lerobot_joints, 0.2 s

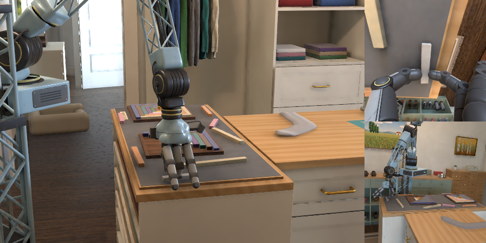R joints 57 43 -23 118 36 22 17, 181 -563 23, -4 -6 -100, -56 -83 7, 13, tips 0 -19 158, 30 122 160, 0 17 160, -30 124 157. Torso joints 598. Base. Camera -917 -1480 575, 75 60 -26, 63 -78 0
{"j1.pos": 57.2, "j2.pos": 43.4, "j3.pos": -23.2, "j4.pos": 118.4, "j5.pos": 35.5, "j6.pos": 21.7, "j7.pos": 16.6, "grip.pos": 8, "thumb_x.pos": 0.0, "thumb_y.pos": -19.4, "thumb_z.pos": 157.7, "index_x.pos": 30.3, "index_y.pos": 121.7, "index_z.pos": 159.7, "middle_x.pos": 0.0, "middle_y.pos": 16.6, "middle_z.pos": 159.8, "ring_x.pos": -30.3, "ring_y.pos": 124.3, "ring_z.pos": 157.0, "t1.pos": 598.1, "forward.pos": 0.0, "left.pos": 0.0, "turn_left.pos": 0.0}

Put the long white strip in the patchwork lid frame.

{"j1.pos": 57.1, "j2.pos": 43.4, "j3.pos": -23.2, "j4.pos": 118.5, "j5.pos": 35.5, "j6.pos": 21.7, "j7.pos": 16.6, "grip.pos": 6, "thumb_x.pos": 0.0, "thumb_y.pos": -20.3, "thumb_z.pos": 156.8, "index_x.pos": 30.3, "index_y.pos": 124.8, "index_z.pos": 156.8, "middle_x.pos": 0.0, "middle_y.pos": 14.6, "middle_z.pos": 159.0, "ring_x.pos": -30.3, "ring_y.pos": 123.9, "ring_z.pos": 157.4, "t1.pos": 598.2, "forward.pos": 0.0, "left.pos": 0.0, "turn_left.pos": 0.0}
